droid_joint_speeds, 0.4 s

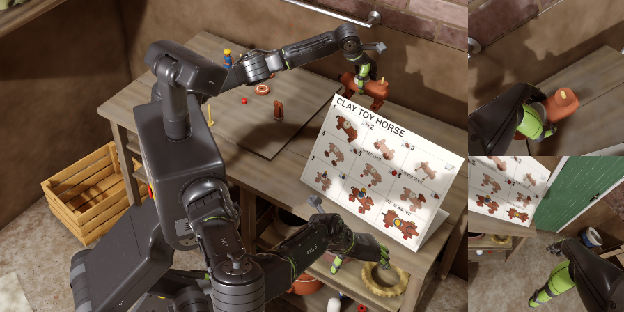R joints 20 118 -24 138 76 -42 52, 357 -353 193, 0 1 -100, 100 0 0, 96, tips 15 -12 123, 21 106 124, 4 106 125, -13 107 122, -28 104 102. L joints 79 24 -48 51 43 -86 54, 694 255 194, -4 -28 -96, -81 -55 20, 41, tips 15 -19 124, 20 -75 126, 3 -74 126, -13 -74 122, -28 -76 109. Torso joints 352. Base. Camera -140 -1052 1359, 20 69 -70, 95 -31 -3

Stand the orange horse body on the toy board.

[0.01, 0.00, -0.03, -0.01, 0.01, 0.02, -0.02, 0.00, 0.000, 0.000, 0.000, 0.000, 0.000, 0.000, 0.000, 0.000, 0.000, 0.000, 0.000, 0.000, 0.000, 0.000, 0.000, 0.01, -0.01, -0.01, -0.01, -0.01, 0.00, 0.01, 0.72, 0.000, 0.000, 0.000, 0.000, 0.000, 0.000, 0.000, 0.000, 0.000, 0.000, 0.000, 0.000, 0.000, 0.000, 0.000, 0.000, -0.101, 0.191, 0.171]
